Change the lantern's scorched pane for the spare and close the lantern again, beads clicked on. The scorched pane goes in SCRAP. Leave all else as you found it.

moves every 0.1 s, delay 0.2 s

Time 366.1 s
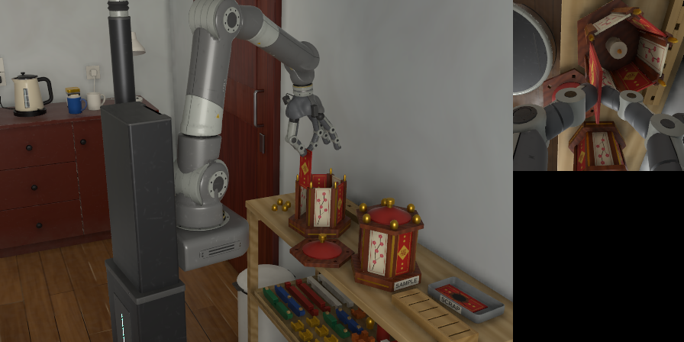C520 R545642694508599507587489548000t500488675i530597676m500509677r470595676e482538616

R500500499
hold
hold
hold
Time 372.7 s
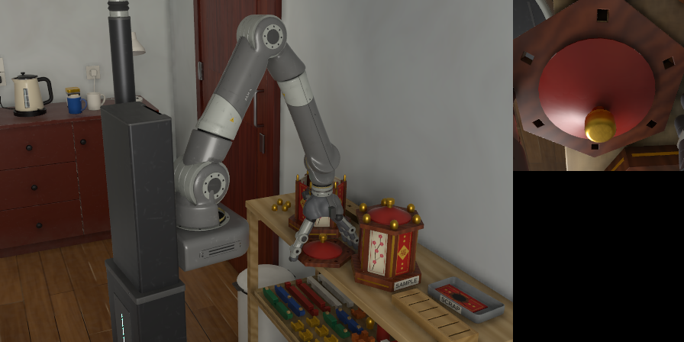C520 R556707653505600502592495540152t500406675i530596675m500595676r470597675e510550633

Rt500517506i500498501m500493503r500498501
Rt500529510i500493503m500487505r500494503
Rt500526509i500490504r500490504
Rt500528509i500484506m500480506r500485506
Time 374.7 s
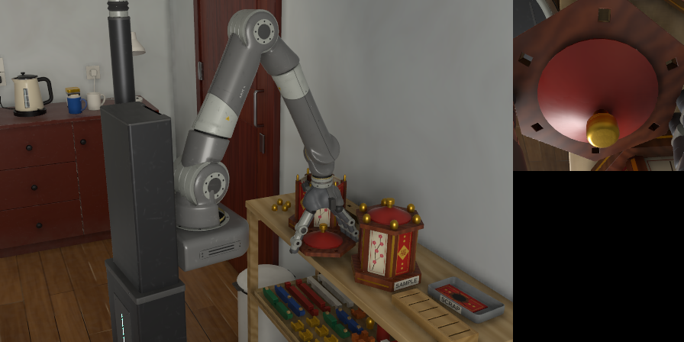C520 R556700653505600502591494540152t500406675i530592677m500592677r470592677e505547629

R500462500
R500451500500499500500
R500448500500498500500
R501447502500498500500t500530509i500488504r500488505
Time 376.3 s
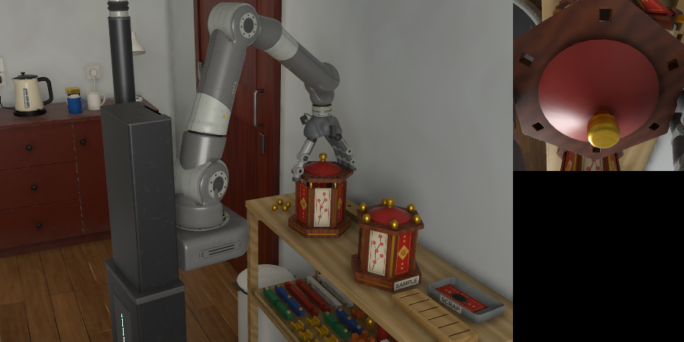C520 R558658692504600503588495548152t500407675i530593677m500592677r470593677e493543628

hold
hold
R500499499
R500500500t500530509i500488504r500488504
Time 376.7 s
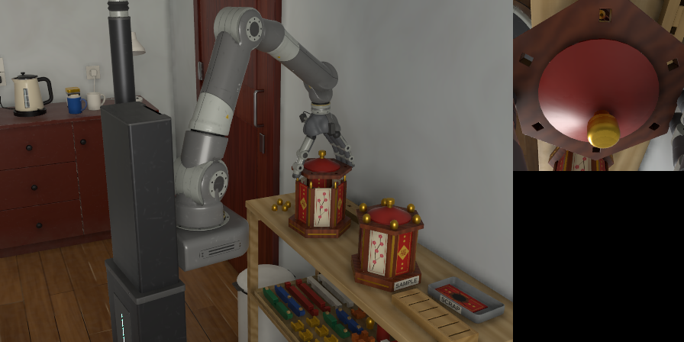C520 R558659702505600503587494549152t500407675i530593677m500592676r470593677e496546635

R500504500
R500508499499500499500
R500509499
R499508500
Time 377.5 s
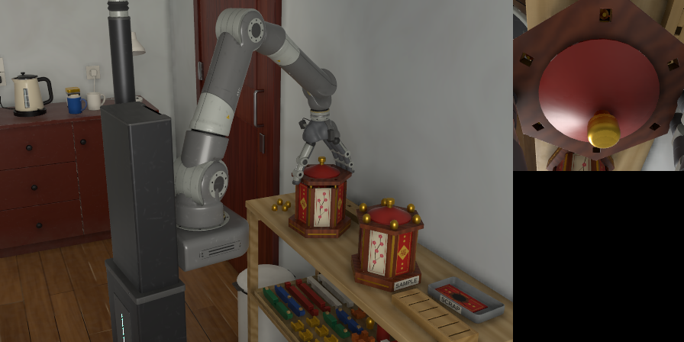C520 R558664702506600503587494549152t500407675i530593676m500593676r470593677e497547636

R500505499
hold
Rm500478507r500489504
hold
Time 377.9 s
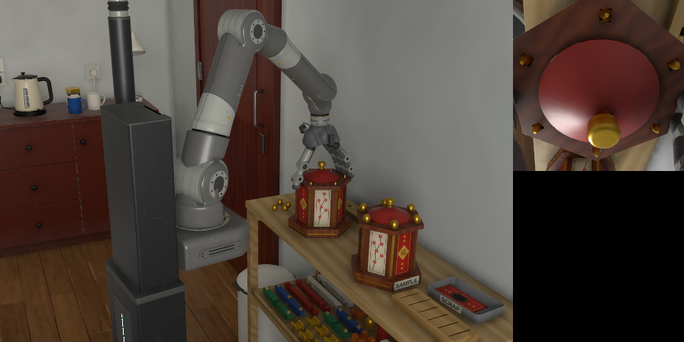C520 R558668702505600502587494549152t500407675i530593676m500593676r470593677e498547638

hold
Rt500515505i500494502m500489504r500494502
Rt500499500i500499500m500499500r500499500
Rt500498500i500501499m500501500r500501499
R500499500t500498499i500503498m500502499r500503498
Rt500498499i500504498m500504499r500504498
R500499500t500492495i500508495m500509495r500508495
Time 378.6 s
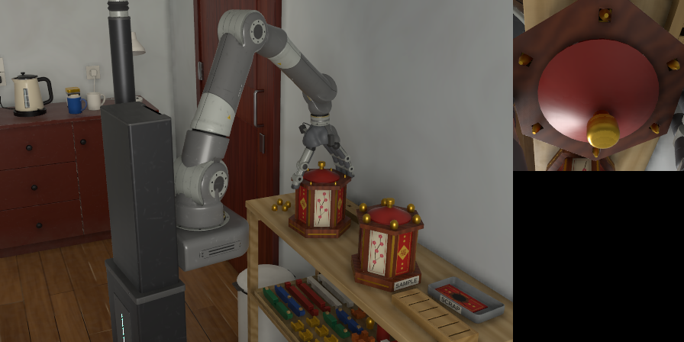C520 R558668702505600502587494549152t500404674i530594676m500594676r470594676e498548638

R500494500t500488492i500509494m500509494r500508495
R500487500t500492494i500505496r500505496
R500476500t500496497i500502499m500502498
R500470500
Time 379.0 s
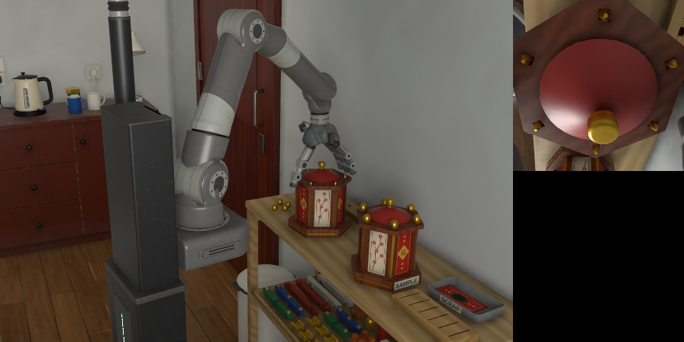C520 R558666702506600503587494549152t500397669i530603670m500603671r470602671e497547637

R500479500
hold
hold
hold
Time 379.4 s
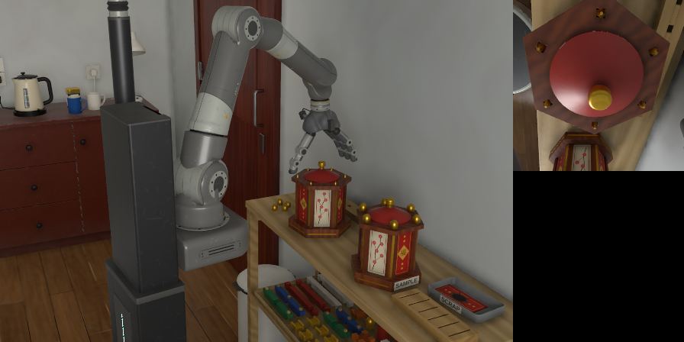C520 R558656702506600503587493549152t500394668i530604670m500604670r470603670e495545634

hold
Rt500501501i500501499m500499501r500502500
Rt500504503i500507497m500496503r500506498
Rt500508506i500512493m500492506r500513493
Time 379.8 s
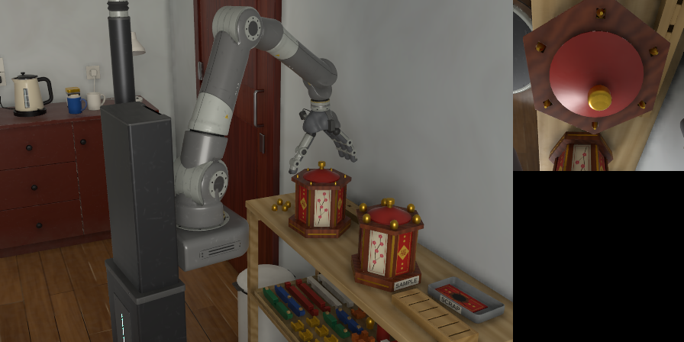C520 R558656702506600503587494549152t500394668i530603670m500604670r470603670e495545634

Rt500511507i500516490m500489507r500516490
Rt500510506i500511493m500490506r500511493
Ri500506496r500507495
Ri500505497m500497501r500505496
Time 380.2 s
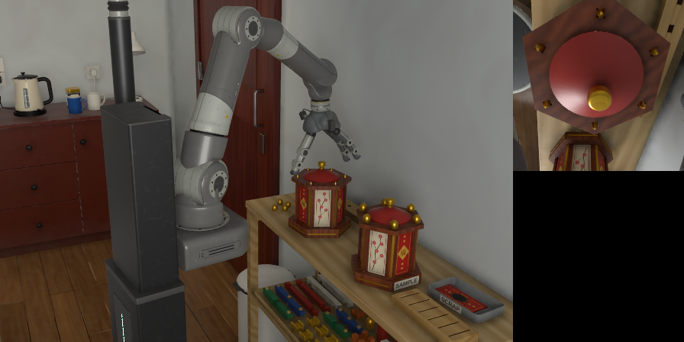C520 R558656702506600503587494549152t500402673i530617662m500595676r470618662e495545634

Ri500504497
hold
R498498503t500509500m500492500
R494494509t500512500m500488500
R489495516499499501500t500511499m500489499
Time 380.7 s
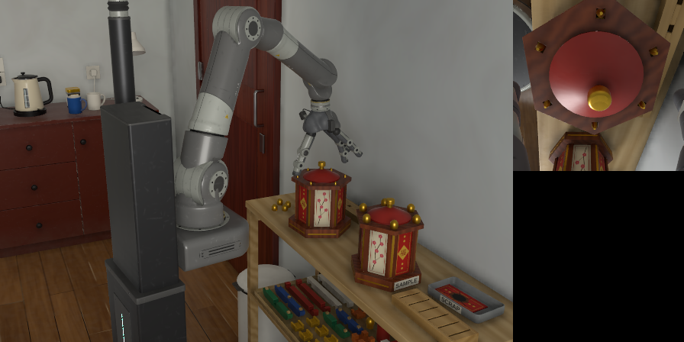C520 R558656702506600503587494549152t500407676i530625657m500590678r470624657e495545634

R486500521t500509499m500490499
R486506523t500507500m500489500
R486508524500499500500t500507500m500487500
R486509523500499501500t500507499m500487500
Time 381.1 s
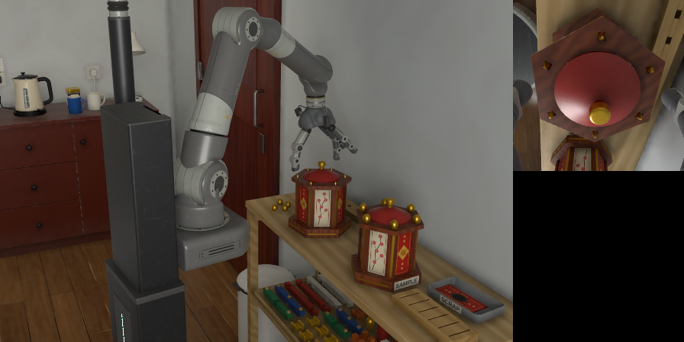C520 R554655709505600502587495549132t500420676i530625657m500576678r470625657e495546637

R486510523t500507499m500488500
R486511522500499500500t500507499m500488500
R485510522t500508500m500488500
R486511521500499501500t500509500m500488500
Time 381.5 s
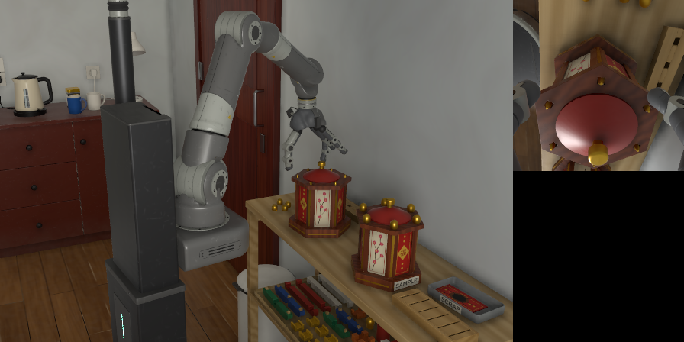C520 R548659719504600501586496550109t500429676i530625657m500561678r470625657e495549643

R487512522t500510500m500488500
R487513521t500510500m500488500
R486514521501499500500t500510500m500488500
R487515520501498501500t500510500m500488500
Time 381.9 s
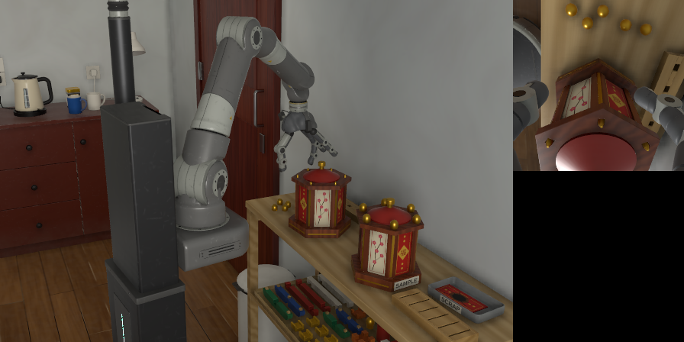C520 R542664729503600501586497551085t500438676i530625657m500546678r470625657e496553650

R488516520500499501500t500509500m500495500
R488518519t500512500m500495500
R488519518500499500500t500512500
R490520516t500512500
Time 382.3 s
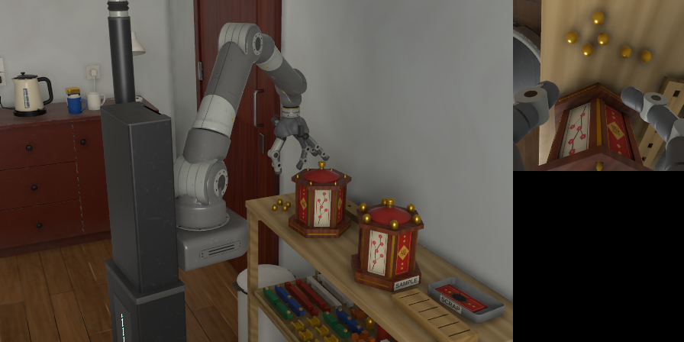C520 R537670737502600501585498553063t500447676i530625657m500534678r470625657e496558658

R491521515500499501500t500512500
R492523513t500505499i500499501m500491498r500498501
R493525511t500502500i500499500m500499500r500500499
R495526509501499500500t500504499m500495499r500500501
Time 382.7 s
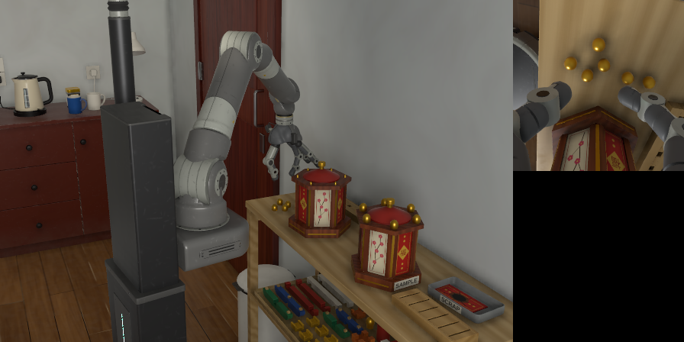C520 R532679745502600500584499554047t500460676i530625657m500531678r470625657e497565665

R496526506t500503500i500501499m500504501r500502499
R497524504500499501500
R498520502
R500514501
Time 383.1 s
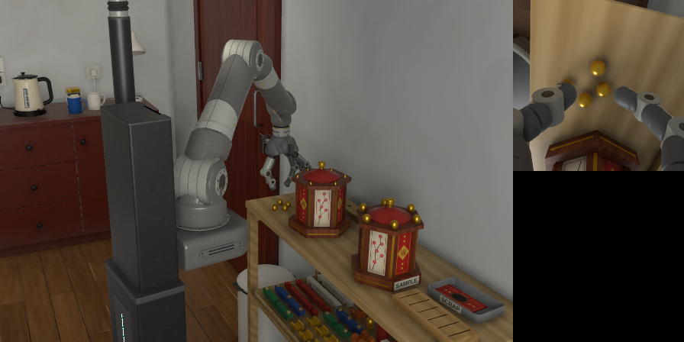C520 R529691750501600500584499555037t500466675i530624657m500527677r470625657e498571671

R500506500
hold
hold
hold
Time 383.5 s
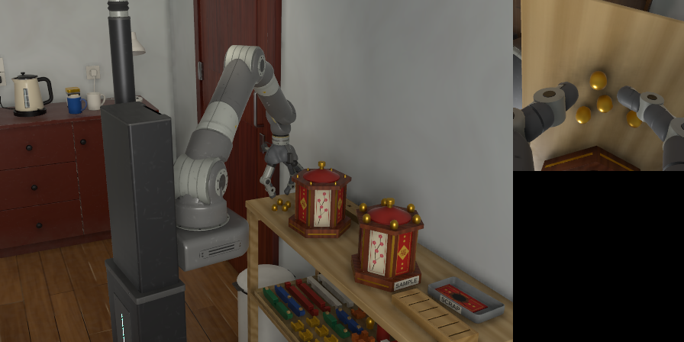C520 R528698750500600500583500555040t500467675i530625657m500530678r470625657e499574674

R500510500t500504500m500495500
R500518500
R500517500t500504500m500495500
R500510500t500504500m500495500
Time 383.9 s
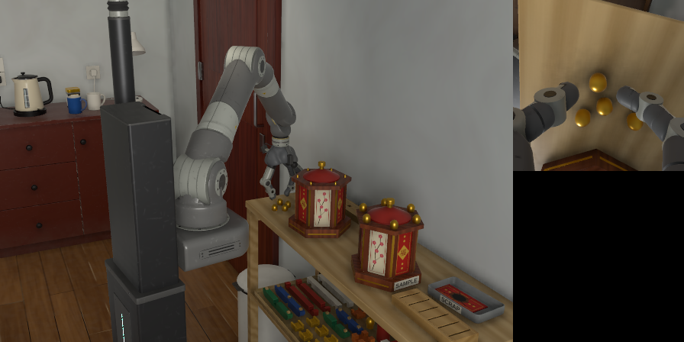C520 R528701750500600500583500555036t500469675i530625657m500528678r470625657e499575674

R500505499t500504500m500495500
Rt500504500m500495500
Rt500504500m500495500
R500500500t500504500m500495500
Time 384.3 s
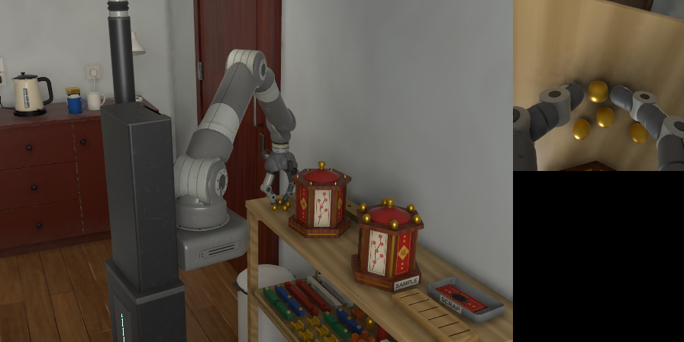C520 R528705750500600500583500555025t500473675i530625657m500522678r470625657e500578676

Rt500504501m500495500
R500499500t500500501m500499500
R500494500t500501499i500498501m500496498r500499501
R500487499t500504498i500494505m500491497r500496503
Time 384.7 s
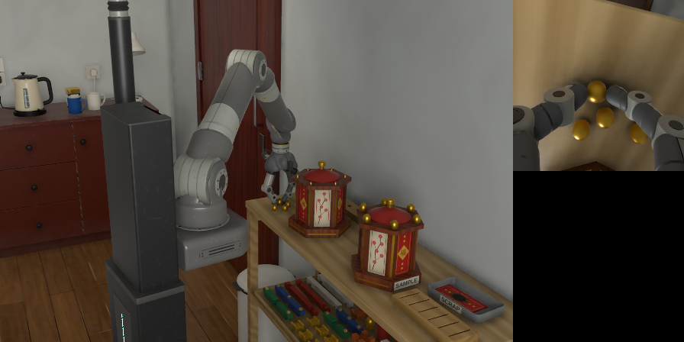C520 R528705750500600500583500555018t500476676i530625657m500518678r470625657e500578676

R501471498t500507497i500493506m500489495r500492507
R502457497i500492506m500490496r500492506
R504449494500501500500t500508497i500492506m500490496r500492506
R506448490i500492506r500492506
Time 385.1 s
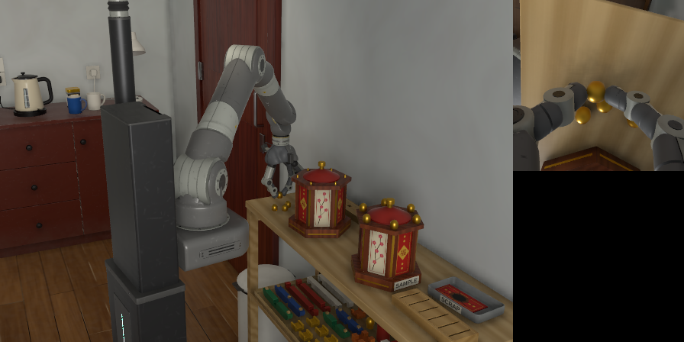C520 R529696750500600500583500555016t500476675i530619662m500516677r470620661e499574673

R509450485499501500500t500508498i500492505r500492505
R512452481i500492505m500490497r500492505
R515455476500501500500i500492505r500492505
R518459471500502501500i500492505r500492505
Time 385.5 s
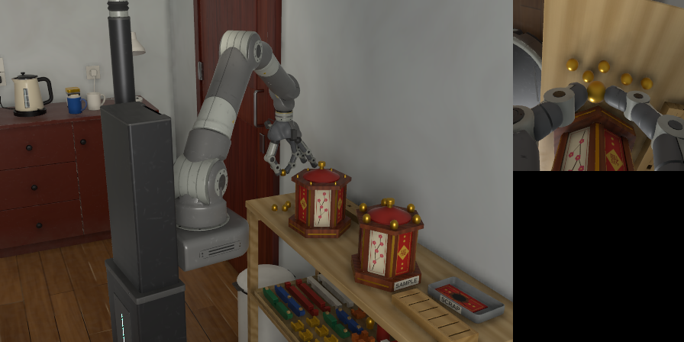C520 R531676746500600500584499554016t500477675i530611668m500516677r470611668e496563664

R521464467i500492504r500492504
R523469464499501500500i500493504r500495502
R525475460499501500500i500494503r500497501
R526479458r500496502
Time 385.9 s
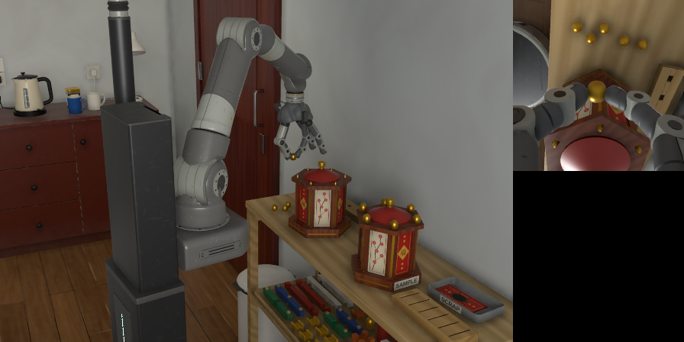C520 R540656732500600501585499552016t500477676i530599674m500516678r470599674e495553651

R527483457499501500500
R528486456
R527489455499501500500
R527494455
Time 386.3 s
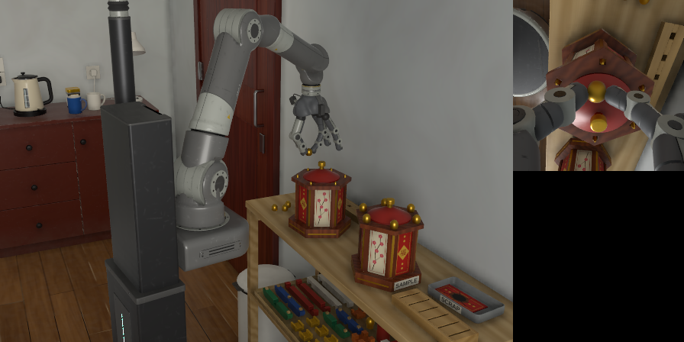C520 R551647713500600501586499551016t500477676i530595676m500516678r470595676e495547639

R528502456499502500500
R526510459
R519522470
R511529482500501500500
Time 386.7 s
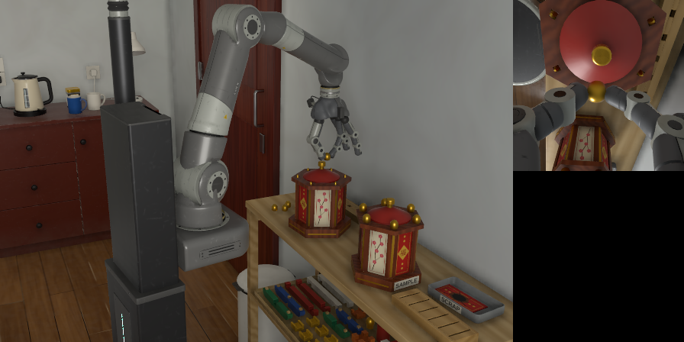C520 R563646693500600500587500549016t500477676i530595676m500516678r470595677e495544630

R504520493
R501507498
hold
hold
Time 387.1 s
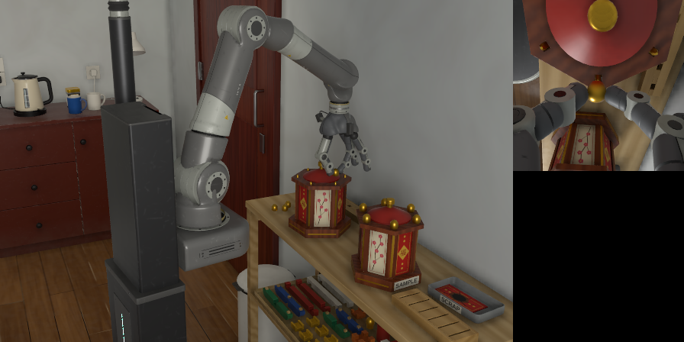C520 R568655686500600501587500549016t500477676i530595676m500516678r470595677e498544629

R501508501t500509496i500502499m500486494r500502499
R501515500t500517493i500504498m500475488r500504498
R501516500t500523489i500503498m500466482r500503498e503503508
R501513500t500523490i500500499r500500499
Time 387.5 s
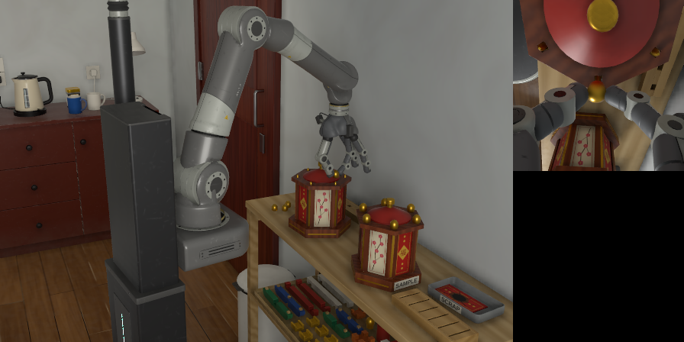C520 R568657686500600500587500548015t500477675i530596676m500516678r470595676e499545629

R500513500t500523490i500498501m500466482r500498501
R500513500500500500500i500498501
R500511499i500498501
R500509500
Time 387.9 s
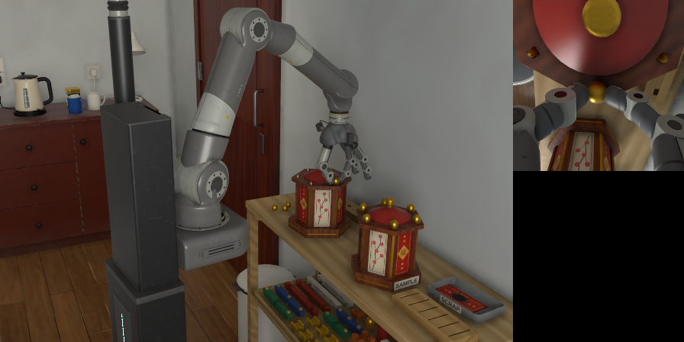C520 R568662686500600500587500548014t500479675i530597675m500516677r470596675e500546632

R500503500
R500497500
R500497500
hold
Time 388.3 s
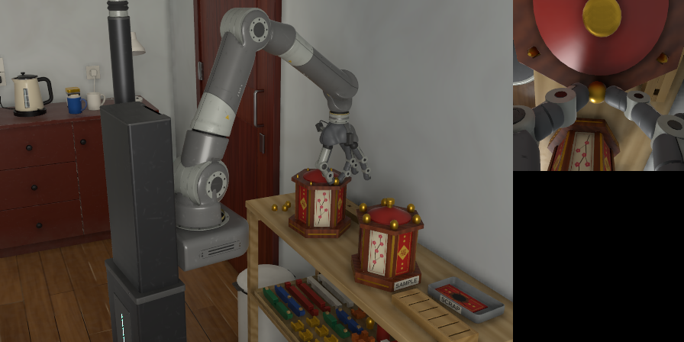C520 R568662686500600500587500549014t500479675i530595676m500516677r470596676e500546632

hold
R500498500
hold
R500497500
hold
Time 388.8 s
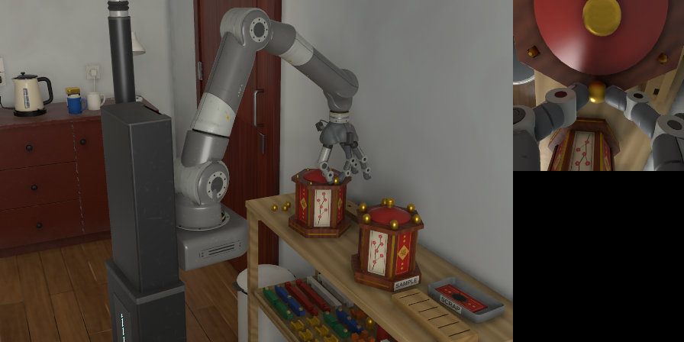C520 R568662686500600500587500549014t500479675i530595676m500516677r470596676e500546632

hold
R500498499
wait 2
R501501500t500517493m500473487r500499500
R501503500t500506498m500490496
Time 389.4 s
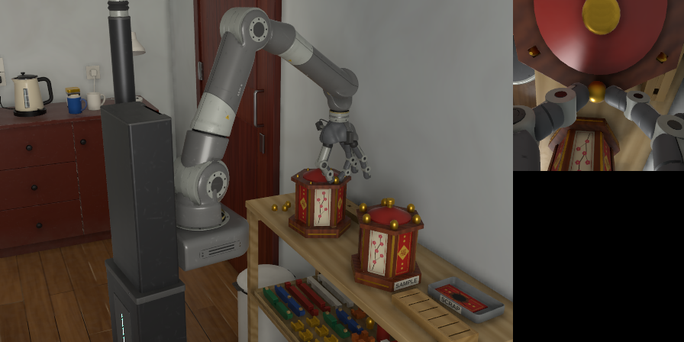C520 R568661686500600500587500549014t500479675i530595676m500516677r470596676e500546632

Rt500499500m500501500r500501500
Rt500498500m500502500r500501500
Rt500497500m500502500
Rt500496500m500503500
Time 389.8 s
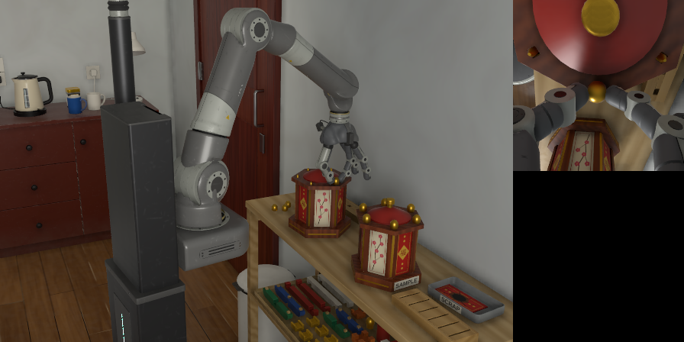C520 R568662686500600500587500549016t500478675i530595676m500517678r470595676e500546632

R499499500t500489501i500514493m500512500r500514492
R499497499i500517491m500511500r500517490
R500490499t500495501i500517490r500516490
R500480501500499500500i500516489r500515489
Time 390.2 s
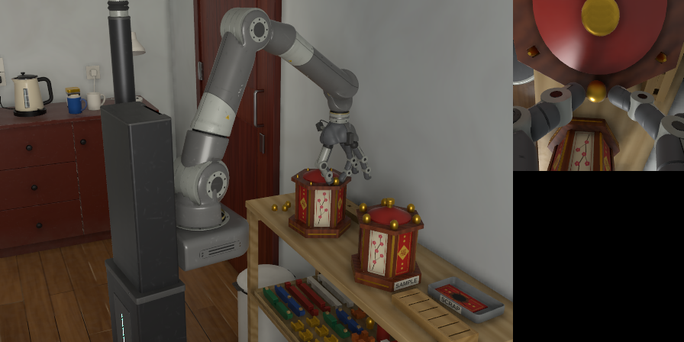C520 R568662686500600500587500549026t500473675i530598675m500522678r470598675e500546632

R496469505500493500500i500513490r500512491
R490464510500487500500i500509492r500509493
R481471521499484500500i500505496r500505496
R474484530499483500500r500503498
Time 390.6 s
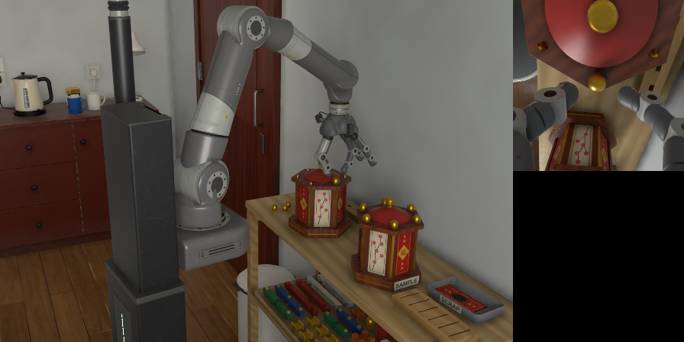C520 R568653687500600501585499553039t500467676i530620661m500530678r470619661e497544629

R469497536500483501500
R468505536500483501500
R469511535500483500500
R470515535500483500500
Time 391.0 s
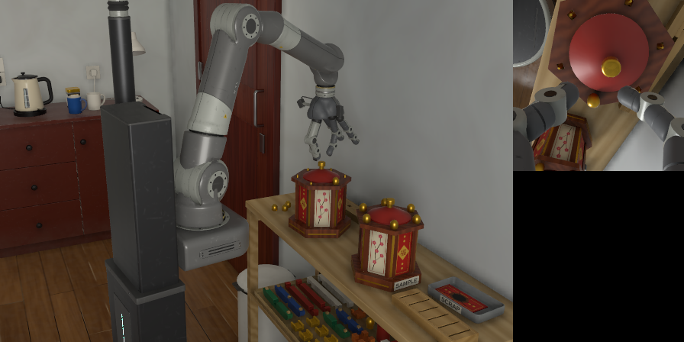C520 R557645699500600500569500572039t500468676i530625657m500530678r470625657e494543630

R470518533500483500500
R471521532500483500500i500501499
R472524531501483500500
R473528530501483500500
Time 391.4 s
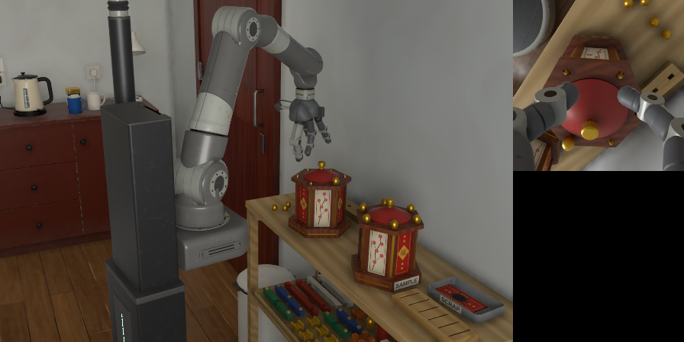C520 R545650713500600500550500586039t500468676i530624658m500530678r470625657e494546637

R476531527501483500500
R479535524501483500500
R482539520501483500500
R485542517501483500500
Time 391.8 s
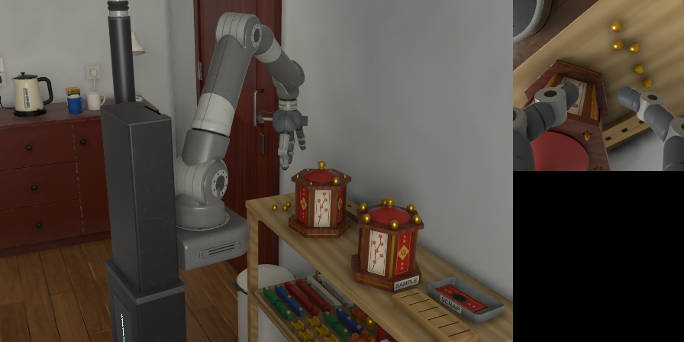C520 R531664728500600499523500597039t500468676i530623658m500530678r470625657e496551647

R488544513500483500500
R491545509500483500500
R495543505501484500500
R498538502501487500500
